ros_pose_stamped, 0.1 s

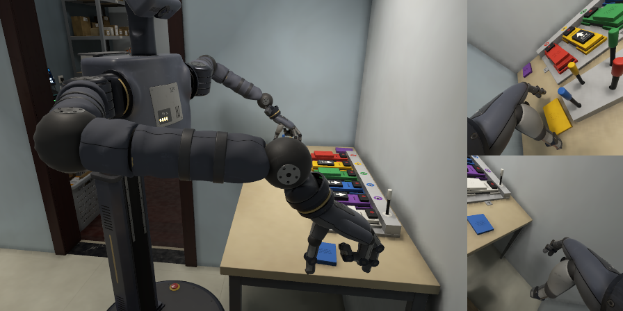R 671 -260 982, 0 -1 -100, 82 57 0, 79, tips 15 0 125, 24 93 126, 6 94 126, -10 40 66, -21 39 60. L 262 670 871, 0 0 -100, -94 -33 0, 96, tips 15 10 124, 24 -103 125, 6 -104 125, -10 -40 66, -21 -39 60. Base. Camera 730 -745 1346, -44 83 -34, 89 46 -1
right_pose: {position: {x: 0.6711, y: -0.2604, z: 0.9824}, orientation: {x: 0.462, y: 0.887, z: -0.003, w: 0.002}}
right_gripper: {position: 0.0791}
right_thumb: {thumb_x: 0.0151, thumb_y: -0.0003, thumb_z: 0.1246}
right_index: {index_x: 0.0238, index_y: 0.0933, index_z: 0.1257}
right_middle: {middle_x: 0.0064, middle_y: 0.0942, middle_z: 0.1256}
right_ring: {ring_x: -0.0099, ring_y: 0.0400, ring_z: 0.0662}
right_little: {little_x: -0.0214, little_y: 0.0387, little_z: 0.0598}
left_pose: {position: {x: 0.2624, y: 0.6705, z: 0.8715}, orientation: {x: 0.816, y: -0.579, z: -0.001, w: 0.001}}
left_gripper: {position: 0.0960}
left_thumb: {thumb_x: 0.0152, thumb_y: 0.0099, thumb_z: 0.1237}
left_index: {index_x: 0.0240, index_y: -0.1035, index_z: 0.1251}
left_middle: {middle_x: 0.0061, middle_y: -0.1035, middle_z: 0.1251}
left_ring: {ring_x: -0.0097, ring_y: -0.0401, ring_z: 0.0660}
left_little: {little_x: -0.0214, little_y: -0.0388, little_z: 0.0595}
base: {forward: 0.0000, left: 0.0000, turn_left: 0.000}

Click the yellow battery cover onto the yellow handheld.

right_pose: {position: {x: 0.6708, y: -0.2607, z: 0.9823}, orientation: {x: 0.462, y: 0.887, z: -0.003, w: 0.002}}
right_gripper: {position: 0.0796}
right_index: {index_x: 0.0238, index_y: 0.0935, index_z: 0.1257}
right_middle: {middle_x: 0.0063, middle_y: 0.0945, middle_z: 0.1255}
right_little: {little_x: -0.0212, little_y: 0.0387, little_z: 0.0598}
left_pose: {position: {x: 0.2620, y: 0.6698, z: 0.8690}, orientation: {x: 0.816, y: -0.579, z: -0.002, w: 0.000}}
left_thumb: {thumb_x: 0.0151, thumb_y: 0.0100, thumb_z: 0.1240}
left_index: {index_x: 0.0242, index_y: -0.1032, index_z: 0.1250}
left_middle: {middle_x: 0.0061, middle_y: -0.1035, middle_z: 0.1252}
left_ring: {ring_x: -0.0098, ring_y: -0.0405, ring_z: 0.0655}
left_little: {little_x: -0.0209, little_y: -0.0391, little_z: 0.0597}
